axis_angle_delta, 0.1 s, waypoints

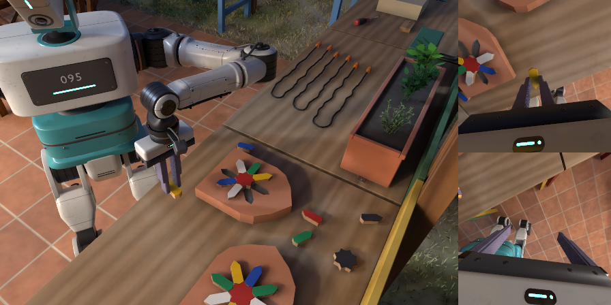R 320 -240 1155, 0 0 -100, 0 -100 0, 128. L 389 161 932, 1 -1 -100, 30 -95 1, 21. Base. Camera 984 56 1620, -66 29 -70, 39 92 1

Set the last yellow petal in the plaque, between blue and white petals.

right position: 0.1 0.1 0.0; rotation: -0.91 -0.40 -0.03 0.1
left position: -3.1 11.0 -0.7; rotation: 0.07 0.05 1.00 8.1; gripper: 1.1
base: 0.0 0.0 0.0
